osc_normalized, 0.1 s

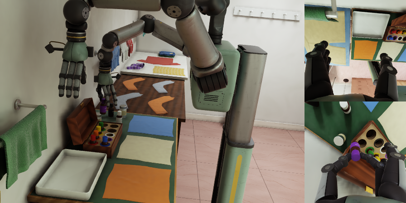R 563 -143 182, 1 1 -100, -74 68 0, 17, tips 0 -17 144, 23 78 145, 0 18 146, -23 78 145. L 522 424 423, 0 0 -100, 0 -100 0, 126, tips 0 76 145, 23 -74 147, 0 -74 147, -23 -74 147. Base. Camera 207 1389 733, 6 -94 -33, -99 -9 8

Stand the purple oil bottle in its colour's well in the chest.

[-0.046, 0.120, -0.002, 0.000, 0.000, 0.000, 0.97, 0.000, 0.000, 0.000, 0.000, 0.000, 0.000, 0.000, 0.000, 0.000, 0.000, 0.000, 0.000, -0.001, 0.003, -0.001, 0.000, 0.000, 0.000, -1.00, 0.000, 0.000, 0.000, 0.000, 0.000, 0.000, 0.000, 0.000, 0.000, 0.000, 0.000, 0.000, 0.000, 0.000, 0.000]
